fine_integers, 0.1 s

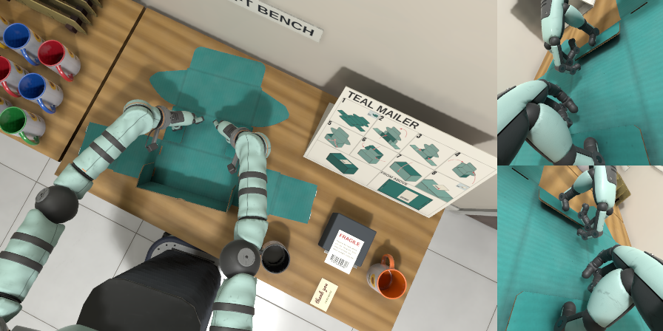R 654 -44 14, 2 3 -100, 49 87 4, 25, tips 16 13 90, 14 66 91, 5 37 62. L 647 77 13, 2 -3 -100, -56 83 -3, 25, tips 14 -13 90, 13 -66 91, 6 -36 62. Base. Camera 478 -181 1090, 10 4 -99, 31 -95 -1
65425,-4432,1441,8007,30281,567,2521,1550,1342,9012,1352,6575,9138,506,3671,6248,64727,7700,1329,-9246,29956,-496,2539,1438,-1303,9019,1319,-6575,9121,554,-3629,6190,0,0,0

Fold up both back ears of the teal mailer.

65428,-4429,1382,8016,30280,574,2538,1627,1367,9007,1353,6590,9142,556,3679,6274,64723,7669,1302,-9242,29961,-509,2487,1558,-1371,9008,1278,-6564,9108,555,-3634,6159,3,11,1
